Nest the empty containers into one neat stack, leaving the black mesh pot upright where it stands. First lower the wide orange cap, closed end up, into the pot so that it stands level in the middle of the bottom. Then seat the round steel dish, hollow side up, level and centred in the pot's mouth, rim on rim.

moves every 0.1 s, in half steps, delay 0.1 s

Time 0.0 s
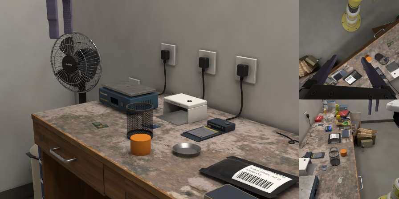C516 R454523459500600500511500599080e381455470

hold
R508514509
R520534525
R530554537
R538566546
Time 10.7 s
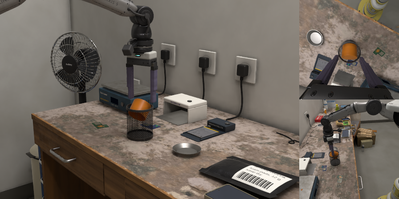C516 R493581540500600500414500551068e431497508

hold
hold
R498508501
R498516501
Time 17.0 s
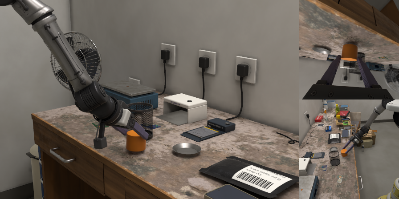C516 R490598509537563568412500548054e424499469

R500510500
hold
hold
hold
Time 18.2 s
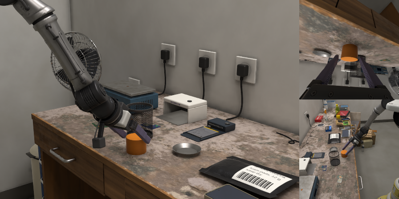C516 R490600509538568562415500552068e424498470

R503504503476520516500
R503506503476522518500
R501506502476520521500
R501506502476520521500
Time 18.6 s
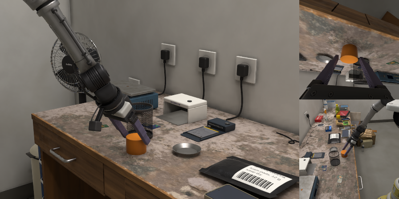C516 R490601510536582543424500565068e423492477

R501504502479520521500
R501504502483518520500
R501504502485518516500
R501504502485518516500
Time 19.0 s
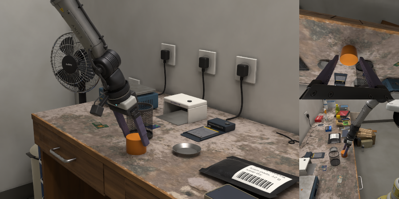C516 R490602510529592527432499574068e429486485

R501504502485518519500
R500504497484520522500
R500504497484522525500
R500504497483522526500
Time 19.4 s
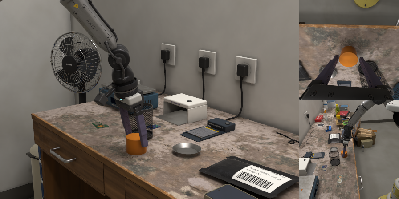C516 R490603510516598511445499583068e431488490

R500504497484520525500
R499502498490514519500
R499502498495508510500
hold
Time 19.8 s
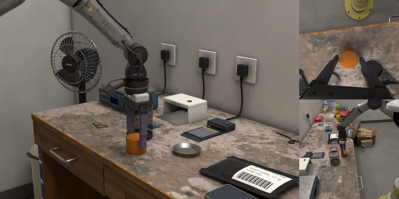C516 R490604510500600500456500590068e436494494

hold
R499500498502500499497
R496500498
R496500498500500500497
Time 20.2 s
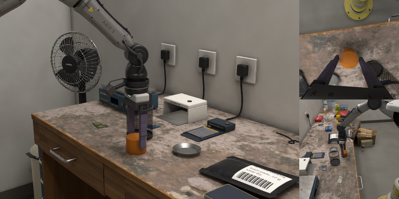C516 R490604510500600500457500590065e436495494

R500500500
R500500500500500500497
R500500500
R500500500500500500497
